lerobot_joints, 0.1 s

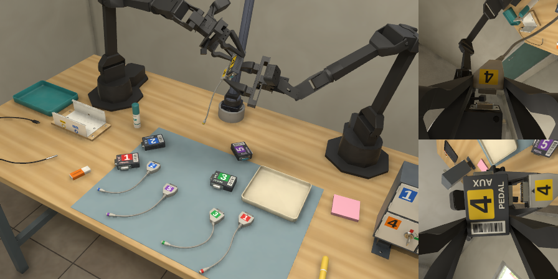R joints 64 8 73 36 52 -94, 207 60 354, -12 84 -53, -57 -50 -65, 49. L joints 62 -8 133 -32 -47 68, 202 37 289, 9 -99 13, 75 -2 -66, 39. Camera 1156 304 828, -74 -25 -62, -35 94 4
{"right_j1.pos": 64.4, "right_j2.pos": 8.2, "right_j3.pos": 72.7, "right_j4.pos": 36.4, "right_j5.pos": 52.3, "right_j6.pos": -94.3, "right_grip.pos": 74, "left_j1.pos": 61.8, "left_j2.pos": -8.4, "left_j3.pos": 132.7, "left_j4.pos": -32.2, "left_j5.pos": -47.2, "left_j6.pos": 67.8, "left_grip.pos": 59}

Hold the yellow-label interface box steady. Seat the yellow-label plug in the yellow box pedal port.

{"right_j1.pos": 64.4, "right_j2.pos": 8.2, "right_j3.pos": 72.7, "right_j4.pos": 36.4, "right_j5.pos": 52.3, "right_j6.pos": -94.3, "right_grip.pos": 59, "left_j1.pos": 59.9, "left_j2.pos": -9.1, "left_j3.pos": 131.4, "left_j4.pos": -37.5, "left_j5.pos": -46.6, "left_j6.pos": 72.7, "left_grip.pos": 44}
